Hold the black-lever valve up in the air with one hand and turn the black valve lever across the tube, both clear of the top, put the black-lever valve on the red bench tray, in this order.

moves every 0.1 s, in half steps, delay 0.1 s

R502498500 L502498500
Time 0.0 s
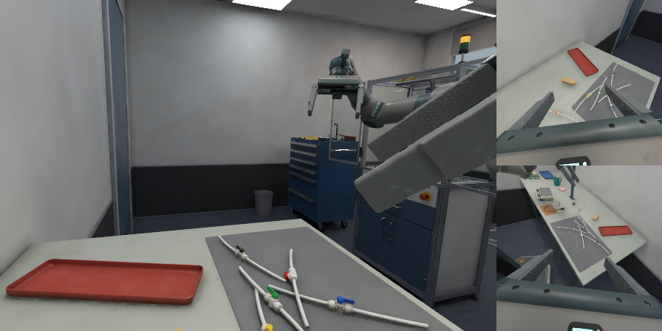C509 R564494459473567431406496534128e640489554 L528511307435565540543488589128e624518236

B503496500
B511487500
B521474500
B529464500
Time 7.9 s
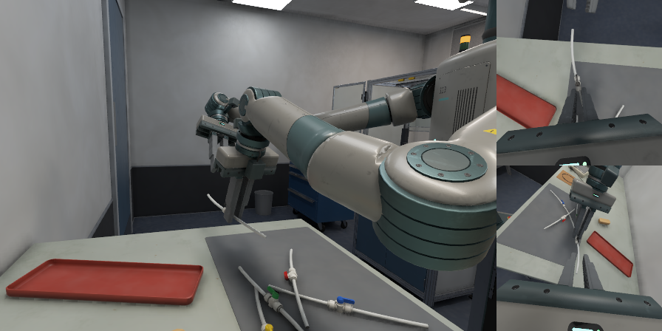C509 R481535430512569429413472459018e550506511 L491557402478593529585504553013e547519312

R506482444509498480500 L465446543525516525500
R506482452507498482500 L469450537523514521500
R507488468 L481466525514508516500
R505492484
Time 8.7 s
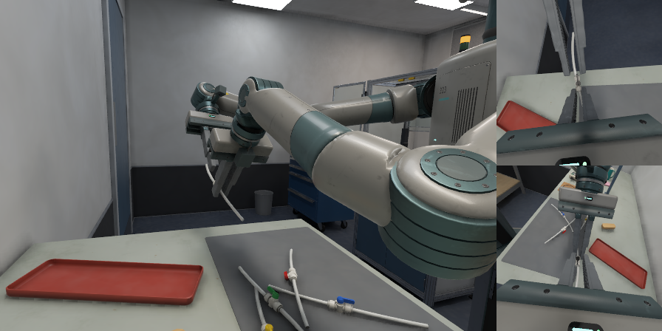C509 R482531417523571434411489456018e544497495 L483545411466581548589511544012e549520311

hold
hold
R506498502 L504500502
hold
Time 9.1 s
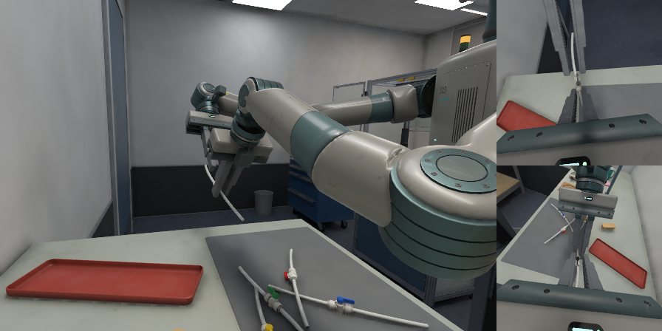C509 R482531417523571434411489456018e544498495 L483545411466581548589511544012e549520311

hold
hold
hold
hold
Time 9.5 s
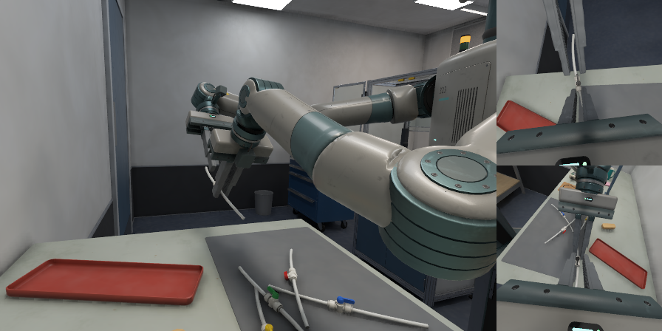C509 R482531417523571434411489456018e544498495 L483546411466581548589511544013e549521311

hold
hold
hold
hold
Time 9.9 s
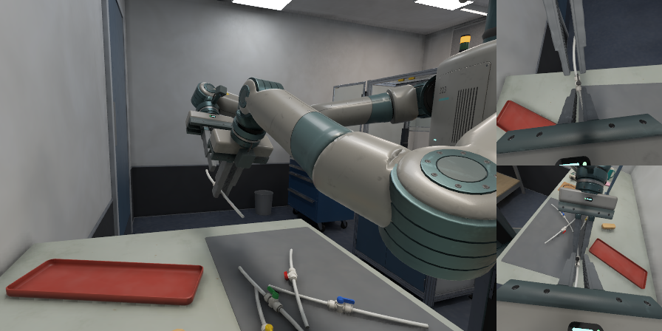C509 R482531417523571434411489456018e544498495 L483546411466581548589511544013e549521311

hold
hold
hold
hold
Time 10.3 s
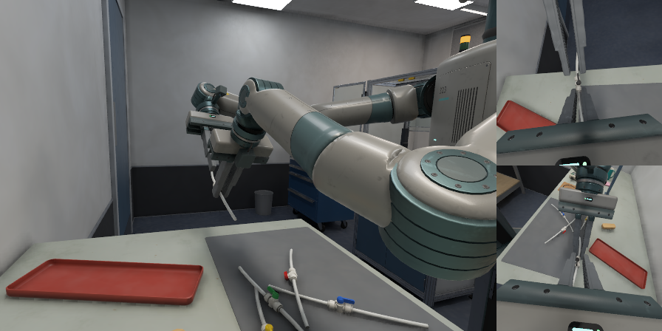C509 R482531417523571434411489456018e544498495 L483546411466581548589511544013e549521311

hold
R502504502492496502500
R504510504484492505500
R504516504478490507500
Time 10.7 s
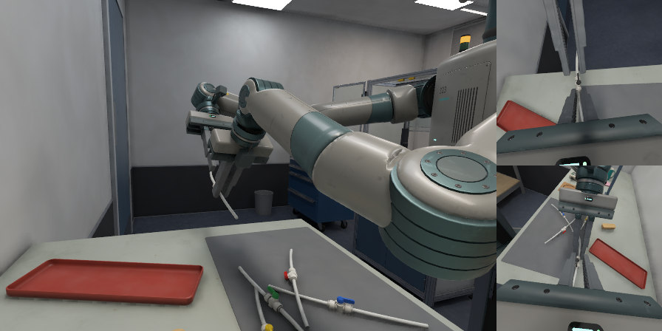C509 R482531417523571433411488456018e544498495 L483546411466581548589511544013e549521311

R504514504476490507500
R504512504478492507500
R504512502480492505500
R504514498486494504500
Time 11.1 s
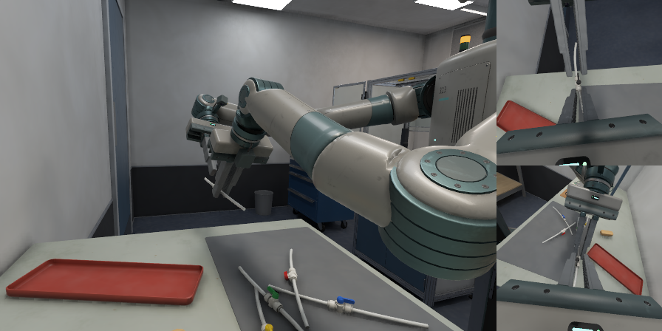C509 R482534418525562426414479453018e545503496 L483546411466581548589511544013e549521311

R506520494492496502500
R506514492
hold
hold
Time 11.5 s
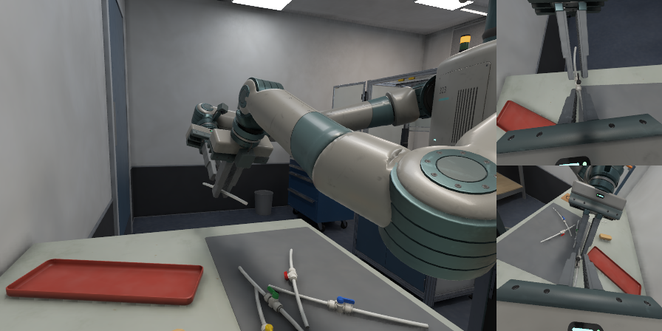C509 R482538417526558423416474452018e546506495 L483546411466581548589511544013e549521311

hold
hold
hold
hold
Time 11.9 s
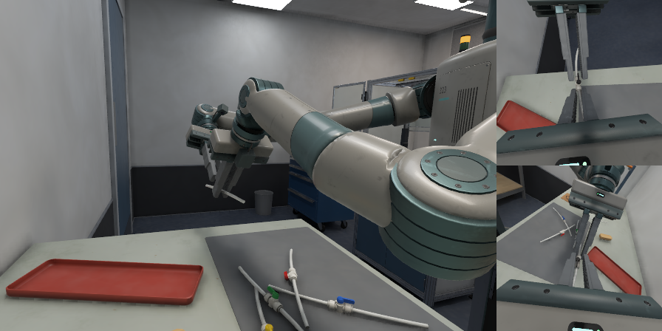C509 R482538417526558423416474452018e546506495 L483546411466581548589511544013e549521311

hold
R504498502500500500482
hold
hold
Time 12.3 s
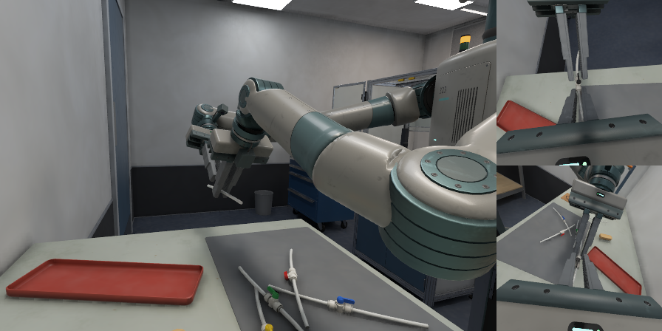C509 R483538417527558423416475452006e546506495 L483546411466581548589511544013e549521311

hold
R502496500
hold
hold
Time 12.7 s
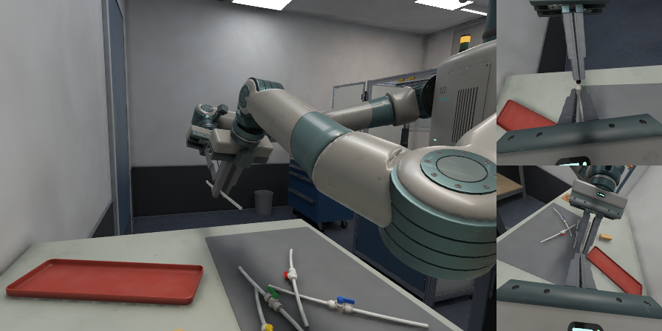C509 R483538417527558423416475452002e546506495 L483546411466581548589511545013e549521311

hold
hold
L504496502500502500500
hold
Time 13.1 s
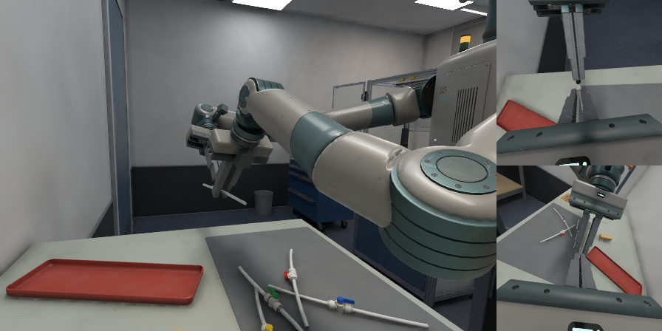C509 R483538417527558423416475452002e546506495 L483546411466581548589511545013e549521311

hold
hold
hold
hold
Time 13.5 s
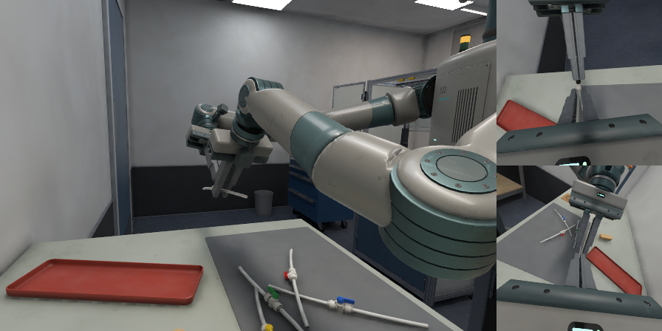C509 R483538417527558423416475452002e546506495 L483545411466581548589511545013e549521311

hold
hold
R502498500496514500500 L506498504504490502500
R502498500492528498500 L508498504506478502500
